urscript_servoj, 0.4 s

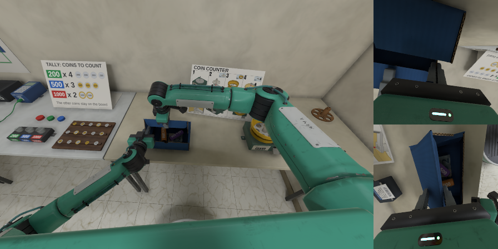R joints 81 9 -89 88 68 -88 -3, 606 62 938, 23 -3 -97, -96 13 -23, 37. L joints 18 39 -50 119 -30 -54 73, 603 165 901, 97 -11 -21, 10 99 -4, 2. Torso joints 653. Base. Head -4 48. Camera 134 -4 1443, 67 -5 -75, -7 -100 0
servoj([1.4150, 0.1554, -1.5568, 1.5330, 1.1785, -1.5384, -0.0549]) # right
rq_move(169) # right
servoj([0.3215, 0.6739, -0.8756, 2.0728, -0.5261, -0.9351, 1.2742]) # left
rq_move(250) # left
set_torso([0.653])
set_base([0.000, 0.000, 0.0000])
set_head([-0.0687, 0.8372])

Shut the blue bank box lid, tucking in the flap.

servoj([1.4151, 0.1552, -1.5572, 1.5326, 1.1782, -1.5384, -0.0562]) # right
rq_move(170) # right
servoj([0.3163, 0.6777, -0.8743, 2.0827, -0.5258, -0.9396, 1.2736]) # left
rq_move(227) # left
set_base([0.000, 0.000, 0.0003])
